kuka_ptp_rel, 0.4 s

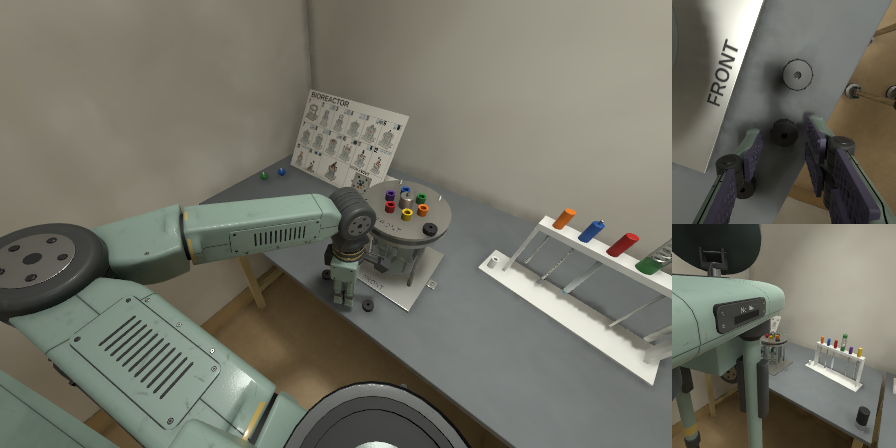R joints -90 104 91 136 80 79 40, 536 124 820, 0 0 -100, -100 -10 0, 40. Torso joints 619. Base. Head 22 45. Camera 232 30 1352, 66 26 -70, 37 -93 0

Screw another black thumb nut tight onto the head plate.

PTP_REL {A1 0.43, A2 -0.95, A3 2.66, A4 0.31, A5 2.72, A6 -1.24, A7 -0.95}
